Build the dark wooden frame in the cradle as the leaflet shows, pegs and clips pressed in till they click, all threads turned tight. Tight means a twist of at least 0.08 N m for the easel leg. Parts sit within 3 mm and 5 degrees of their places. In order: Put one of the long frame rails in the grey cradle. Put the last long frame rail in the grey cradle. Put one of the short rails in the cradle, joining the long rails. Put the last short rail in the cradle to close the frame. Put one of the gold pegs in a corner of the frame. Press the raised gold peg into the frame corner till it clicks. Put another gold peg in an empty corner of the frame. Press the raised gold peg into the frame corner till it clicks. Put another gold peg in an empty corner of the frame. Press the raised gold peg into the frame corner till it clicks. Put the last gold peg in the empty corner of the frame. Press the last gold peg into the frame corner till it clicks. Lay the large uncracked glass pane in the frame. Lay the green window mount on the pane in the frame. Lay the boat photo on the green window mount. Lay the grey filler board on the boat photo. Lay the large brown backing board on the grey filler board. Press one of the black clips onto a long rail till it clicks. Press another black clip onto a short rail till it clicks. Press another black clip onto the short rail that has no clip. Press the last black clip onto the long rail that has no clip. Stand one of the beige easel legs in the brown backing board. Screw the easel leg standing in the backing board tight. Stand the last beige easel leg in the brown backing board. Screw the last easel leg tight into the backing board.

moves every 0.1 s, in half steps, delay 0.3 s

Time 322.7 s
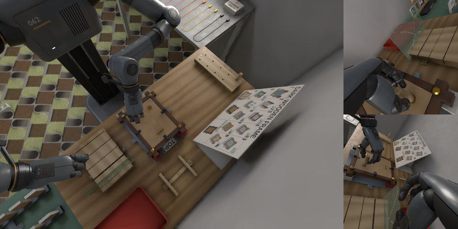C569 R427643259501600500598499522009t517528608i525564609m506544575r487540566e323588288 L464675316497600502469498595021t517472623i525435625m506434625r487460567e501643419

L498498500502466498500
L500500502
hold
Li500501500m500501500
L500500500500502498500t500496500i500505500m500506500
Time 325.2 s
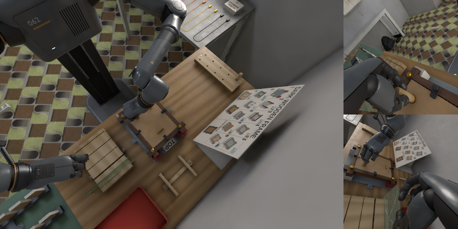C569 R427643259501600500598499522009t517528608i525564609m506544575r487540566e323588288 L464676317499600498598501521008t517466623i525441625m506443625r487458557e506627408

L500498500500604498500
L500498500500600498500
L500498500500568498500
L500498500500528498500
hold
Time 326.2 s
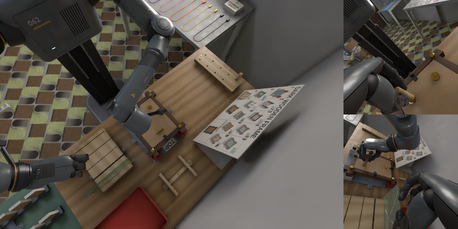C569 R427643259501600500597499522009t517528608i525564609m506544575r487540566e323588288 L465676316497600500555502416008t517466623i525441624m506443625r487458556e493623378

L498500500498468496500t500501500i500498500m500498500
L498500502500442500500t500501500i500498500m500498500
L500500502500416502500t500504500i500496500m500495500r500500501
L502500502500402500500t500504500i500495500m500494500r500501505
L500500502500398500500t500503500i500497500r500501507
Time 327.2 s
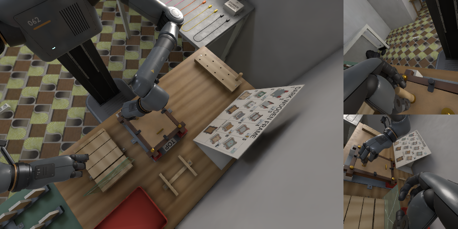C569 R427643259501600500597499522009t517528608i525564609m506544575r487540566e323588288 L465675317500600501599500513022t517473623i525434625m506434625r487459564e503629400

L498500502500400500500r500500501
L496500500500398500500
L494500498498398500500
L496502498498400500500
L496500498500400498500
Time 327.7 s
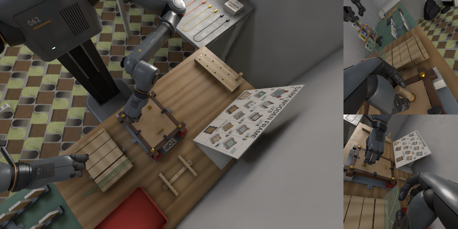C569 R427643259501600500597499522009t517528608i525564609m506544575r487540566e323588288 L464675317500600502546498589021t517472624i525434625m506434625r487460566e506633419

L498500498500406498500
L498498498498444498500
hold
hold
L502500502500500500500
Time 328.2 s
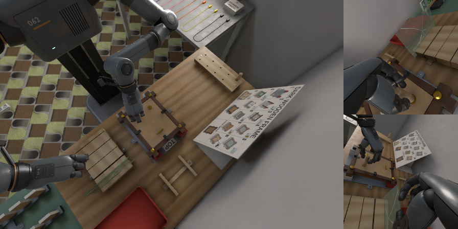C569 R427643259501600500598499522009t517528608i525564609m506544575r487540566e323588288 L464675316498600501460498592021t517472624i525434625m506434625r487460567e498646417

Lt500497500i500504500m500504500
L498500500500502500500t500495500i500505500m500506500
L498500500500506498500i500505500
L500500502500510498500t500496500i499505500m500506499
L502500502498514500500t500501500i499506500m500501499
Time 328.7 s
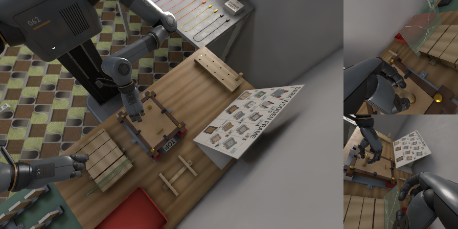C569 R427643259501600500598499522009t517528608i525564609m506544575r487540566e323588288 L464675316498600501457498590018t517471624i525436625m506436625r487460567e497648415

L502502502498524500500t501494498i500503499m500504498
L500502502500540500500t502483495i499507497m500508497r500500498
L502502502502566500500t503473490i499512495m500512495r500500497
L502500502500588500500t503473488i499514494m500512494
L504500502500596500500t502473489m500513494r500500497
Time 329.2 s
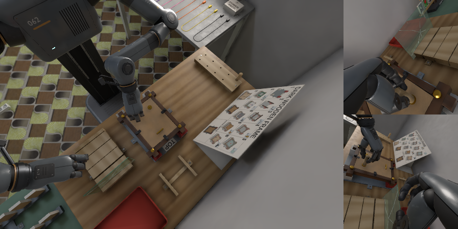C569 R427643259501600500598499522009t517528608i525564609m506544575r487540566e323588288 L464676317499600500473500596011t517468623i525441625m506441624r487460567e499646418

L504500500500600500500i499515494r500500497
L504500500500600500500
L502500500500600500500r500500497
L502500498500600500500
L500500498502602500500
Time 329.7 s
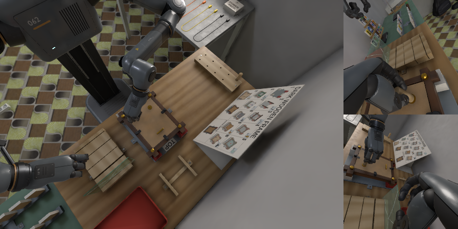C569 R427643259501600500598499522009t517528608i525564609m506544575r487540566e323588288 L464676317500600500554500584008t517465623i525441624m506441624r487460562e506633421

L500500500502600500500r500499497
L498500500502600500500
L498498500502600498500
L498498500500602498500
L500498500500602498500r500499499
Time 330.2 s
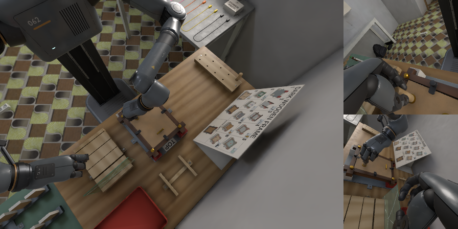C569 R427643259501600500598499522009t517528608i525564609m506544575r487540566e323588288 L465676317499600498600501506008t517465623i525441624m506441625r487459558e505627403

L500500500502602498500
L498498500502582498500
L498498500502542496500
hold
L502498502500502498500
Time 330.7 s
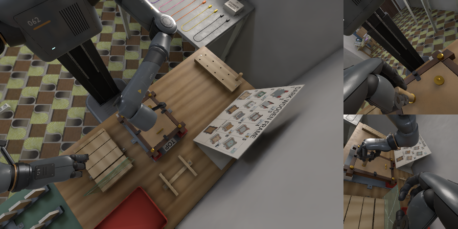C569 R427643259501600500598499522009t517528608i525564609m506544575r487540566e323588288 L464676316497600498565501424008t517465623i525441624m506441625r486458556e495624382

hold
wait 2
Lt501485495i499508497m500508497
L498500500500496500500t500499500i500501500m500501500
L498498500500488500500t500501500i500499500m500499500
L500498500500476498500t500501500i500498500m500498500
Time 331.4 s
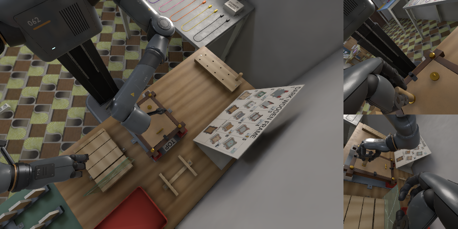C569 R427643259501600500598499522009t517528608i525564609m506544575r487540566e323588288 L465676316498600499555500417008t517465623i525441624m506441625r486458556e493623379

L500500502502454498500t500501500i500498500m500498500
L500502502502424500500t500502500i500498500m500497500
L500500502500406502500t500504500i500496500m500496500r500501503
L502500504498398502500r500501505
L500500502498398500500r500500506
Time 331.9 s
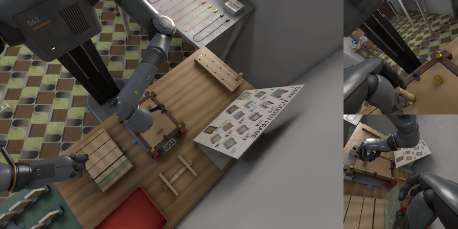C569 R427643259501600500598499522009t517528608i525564609m506544575r487540566e323588288 L464676316499600500571500430013t517468624i525439625m506439625r486458556e495624381

L498500502500398500500r500501506
L498500500500398500500r500501505
L500500500498398500500r500501504
L500500500498398500500
L498500502500398500500
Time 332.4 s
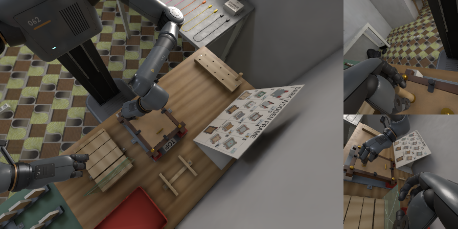C569 R427643259501600500597499522009t517528608i525564609m506544575r487540566e323588288 L464676317500600501599500515021t517472624i525435625m506435625r487458562e504630403

L496500500500400500500
L494502500498400500500
L496502500498400500500
L496500498500398500500
L498500498500398500500
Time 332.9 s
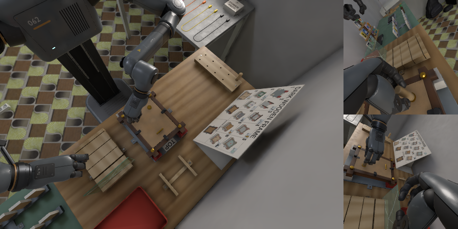C569 R427643259501600500597499522009t517528608i525564609m506544575r487540566e323588288 L464676317500600503544498590021t517472624i525435625m506435625r487459566e505634420

L498498498498430498500
L498500500500470498500
L500500500
L502500500500500498500
hold
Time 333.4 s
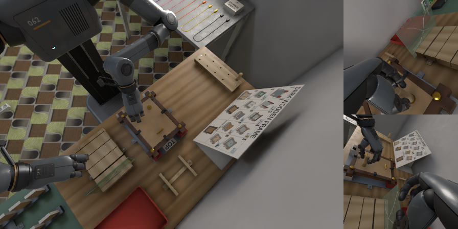C569 R427643259501600500598499522009t517528608i525564609m506544575r487540566e323588288 L464676316497600501460498592021t517472624i525435625m506435625r487459566e498647416

Lt500498500i500502500m500502500
Lt500494500i499505500m500506500
L498500502498504498500i499505500
L498500502498508498500t500495500i499506500m500506500
L500500502498512498500t500501500i499506500
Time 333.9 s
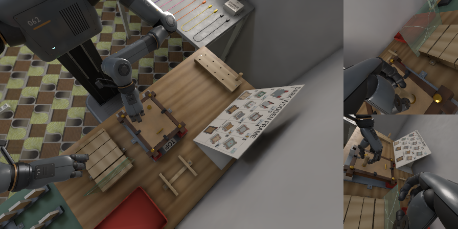C569 R427643259501600500598499522009t517528608i525564609m506544575r487540566e323588288 L464676316498600501457498590021t517472624i525435625m506435625r487459566e497648415

L500500502498520500500t501493498i500504499m500505498
L500502502500530500500t502481493i499508496m500508495r500500497
L500502502500554500500t503471488i499512494m500512493
L502500502500582500500i499513494r500500497
L504500502500596500500m500513494r500500497
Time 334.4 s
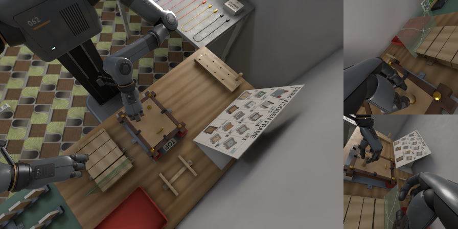C569 R427643259501600500598499522009t517528608i525564609m506544575r487540566e323588288 L464676316499600500466500594011t517469624i525441626m506441625r487459566e498646417

L504500500500598500500r500500497
L504500498500600500500
L504500498500600500500t502474489r500500497
L504500500500600500500
L502500500500600500500
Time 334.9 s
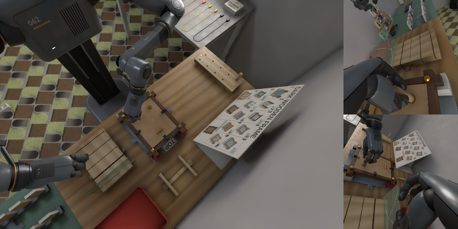C569 R427643259501600500597499522009t517528608i525564609m506544575r487540566e323588288 L464676317500600500539500592008t518465623i525441624m506441624r487459562e506634422

L500500500502602500500i499514495r500499498
L500498500502602498500
L500498500500602498500
L498498500500602498500r500499499
L498498500502602498500
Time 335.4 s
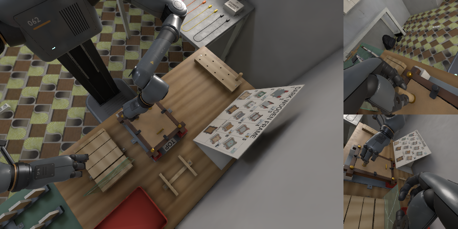C569 R427643259501600500598499522009t517528608i525564609m506544575r487540566e323588288 L464676317499600498597501523008t517465623i525441624m506441625r487459558e506627406

L500498500502602498500
L500498500502594498500
L500498500502558498500
L500498500500522498500
L500498502500504498500
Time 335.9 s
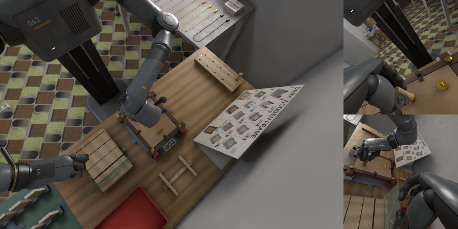C569 R427643259501600500598500522009t517528608i525564609m506544575r487540566e323588288 L465676316497600498575501434008t517465623i525441624m506441625r486458557e496624383

hold
hold
hold
Lt501480493i499510496m500510495
L500498500500498498500t500493498i500504499m500504499
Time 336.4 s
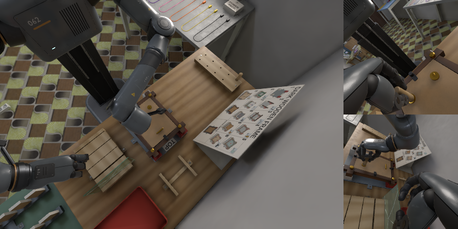C569 R427643259501600500598499522009t517528608i525564609m506544575r487540566e323588288 L464676316497600499556501417008t517465623i525441624m506441625r486458557e493623379

L500498500500492498500t500501500i500499500m500499500
L500498500502480498500t500501500
L500500502502464498500t500501500i500498500m500498500
L500500502500436500500t500501500i500498500m500498500
L500500502500412500500t500504500i500495500m500495500r500501502
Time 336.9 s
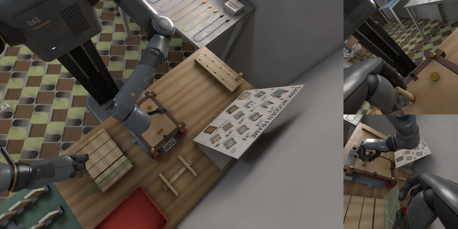C569 R427643259501600500598499522009t517528608i525564609m506544575r487540566e323588288 L464676316498600499558500418010t517467623i525440625m506441625r486458557e493623379

L502500502500400500500t500504500r500501505
L500500502500398502500t500503500r500502506
L498500502500398502500i500499500r500501506
L500500502500398500500r500501505
L500502500500396500500
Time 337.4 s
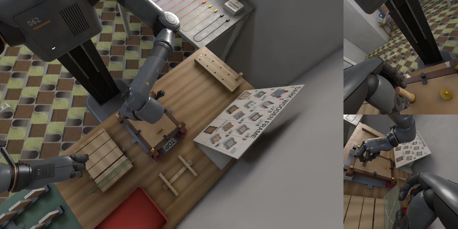C569 R427643259501600500598499522009t517528608i525564609m506544575r487540566e323588288 L464676317500600500595500470019t517471623i525435625m506435625r487459559e500627391

L498500500500398500500r500500502
L498500502500400500500
L496500502498400500500r500500501
L496500500498400500500
L496500498500398500500
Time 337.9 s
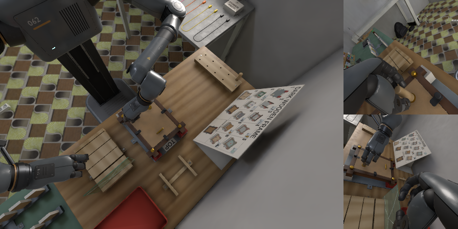C569 R427643259501600500598499522009t517528608i525564609m506544575r487540566e323588288 L464676317500600503579499562021t517472623i525434625m506434625r487460566e506631414

L496500498500398500500
L496500498500398498500
L498500498500414498500
L498500500498454498500
L500502502500486498500
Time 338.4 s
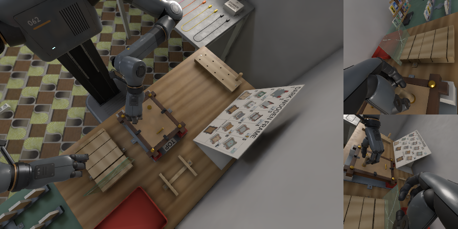C569 R427643259501600500598499522009t517528608i525564609m506544575r487540566e323588288 L464676317497600503495497600021t517472623i525434625m506434625r487460567e502640420

hold
L500500500
L500500500500502498500t500496500i500505500m500505499
L500500500500504498500m500506499
L500500500498508498500t500496500i500505500m500506500
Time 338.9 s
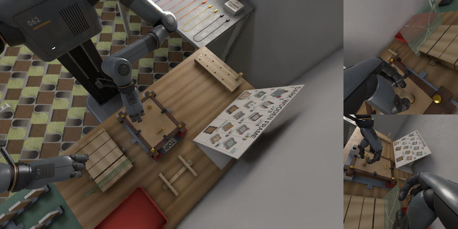C569 R427643259501600500598499522009t517528608i525564609m506544575r487540566e323588288 L464676316497600501456497590021t517472623i525434625m506434625r487460567e498647415

L500500502498510498500t500496500i499505500m500505500
L500500502498516498500t500501500i500505500m500505500
L500500502500526498500t500498499i500502499m500502499
L500502502500544498500t501486496i500506498m500506497r500500498
L500502502500570500500t502475491i499511496m500509495r500500497
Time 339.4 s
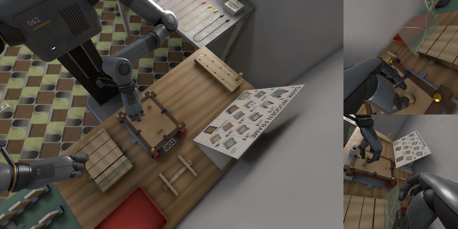C569 R427643259501600500598499522009t517528608i525564609m506544575r487540566e323588288 L464676316499600500461499592012t517469624i525439625m506440625r487460567e498646416

L502500502500590500500t503472489i499513495m500511494
L504500500500598500500r500500497
L504500500500600500500t503474489i499515494m500513494r500500497
L504500498500600500500
L504500498502600500500r500500497
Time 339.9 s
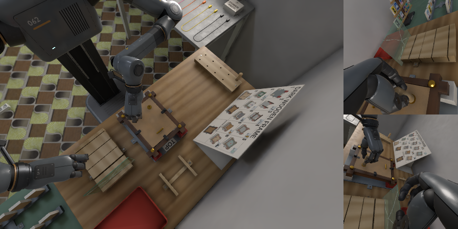C569 R427643259501600500598499522009t517528608i525564609m506544575r487540566e323588288 L464676317500600500513500599008t517466623i525441625m506442624r487460564e504638422

L504500500502600500500
L502500500502602500500
L500500500502604500500r500499498
L500498500500602500500
L500498500500602500500
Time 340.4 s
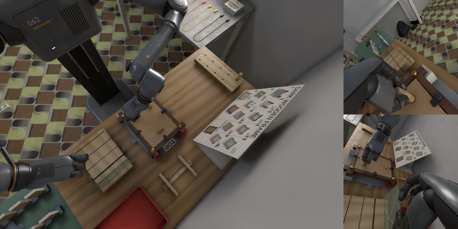C569 R427643259501600500598499522009t517528608i525564609m506544575r487540566e323588288 L464676317500600499588500548008t517466623i525441625m506442624r487460560e507626412

L498498500502586498500t502474489r500499498
L498498500502548498500
hold
hold
hold
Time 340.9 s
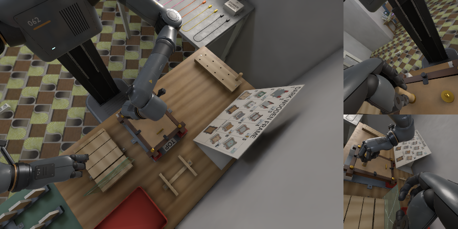C569 R427643259501600500598500522009t517528608i525564609m506544575r487540566e323588288 L464676316497600498592502460008t517466623i525441625m506442624r487459558e500625390

hold
hold
Lt501484495i499509497m500508497r500499500
L500500502500496498500t500497499i500502499m500502499r500499500
L500500502502490498500t500501500i500499500m500499500r500501500
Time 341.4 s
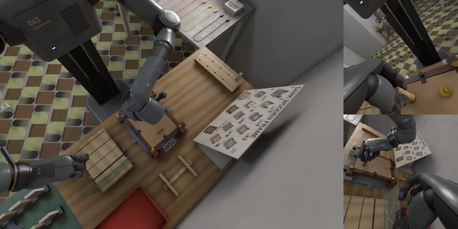C569 R427643259501600500598499522009t517528608i525564609m506544575r487540566e323588288 L465676317498600499589502454008t517466623i525441625m506442624r487458556e499625388

L500500500502478498500t500501500i500498500m500498500r500501500
L500500500502456498500t500501500i500498500m500498500
L500500502500428500500t500502500i500498500m500497500
L500500502500408500500t500504500i500495500m500494500r500501503
L500500502500398500500t500504500m500495500r500501505
